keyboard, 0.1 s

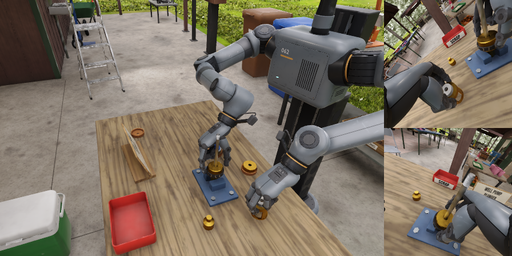R 75 539 555, 12 96 -27, -96 4 -28, 41, tips 17 7 124, 27 85 125, 6 44 75, -13 40 67. L 199 560 427, 1 100 1, 88 -1 47, 38, tips 16 -20 123, 26 -75 125, 6 -74 124, -14 -42 56. Base. Camera 625, 0 58 82, 100 -1 0

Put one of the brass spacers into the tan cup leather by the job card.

R> x6 L> x15
